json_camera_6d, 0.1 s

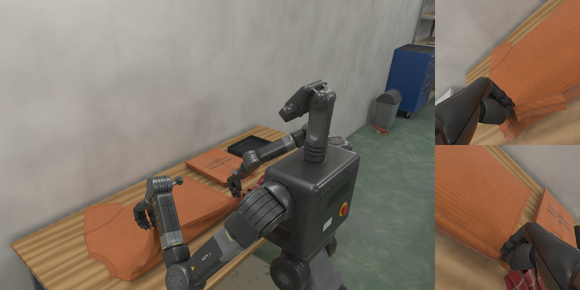R 89 243 1654, 11 94 32, -73 -14 66, 0, tips 13 39 125, 21 50 126, 4 51 126, -12 47 122, -28 49 109. L -245 296 1278, 8 94 35, 74 18 -65, 0, tips 15 -40 125, 22 -50 126, 3 -47 125, -12 -47 122, -27 -49 109. Base. Camera 992, 2 -90 -43
{"right": {"position": [0.089, 0.243, 1.654], "rotation": [-0.669, 0.309, -0.676, -0.735, -0.135, 0.665], "gripper": 0.000, "thumb": [0.013, 0.039, 0.125], "index": [0.021, 0.050, 0.126], "middle": [0.004, 0.051, 0.126], "ring": [-0.012, 0.047, 0.122], "little": [-0.028, 0.049, 0.109]}, "left": {"position": [-0.245, 0.296, 1.278], "rotation": [0.673, -0.305, 0.674, 0.736, 0.179, -0.653], "gripper": 0.000, "thumb": [0.015, -0.040, 0.125], "index": [0.022, -0.050, 0.126], "middle": [0.003, -0.047, 0.125], "ring": [-0.012, -0.047, 0.122], "little": [-0.027, -0.049, 0.109]}, "base": [0.000, 0.000, 0.000]}

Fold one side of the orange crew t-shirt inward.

{"right": {"position": [0.083, 0.242, 1.658], "rotation": [-0.669, 0.308, -0.677, -0.731, -0.104, 0.675], "gripper": 0.000, "thumb": [0.021, 0.079, 0.102], "index": [0.019, 0.028, 0.114], "middle": [0.005, 0.041, 0.120], "ring": [-0.012, 0.047, 0.122], "little": [-0.028, 0.049, 0.109]}, "left": {"position": [-0.262, 0.299, 1.297], "rotation": [0.673, -0.305, 0.674, 0.735, 0.171, -0.656], "gripper": 0.000, "thumb": [0.021, -0.080, 0.102], "index": [0.018, -0.027, 0.113], "middle": [0.005, -0.036, 0.119], "ring": [-0.012, -0.048, 0.122], "little": [-0.027, -0.049, 0.109]}, "base": [0.000, 0.000, 0.000]}
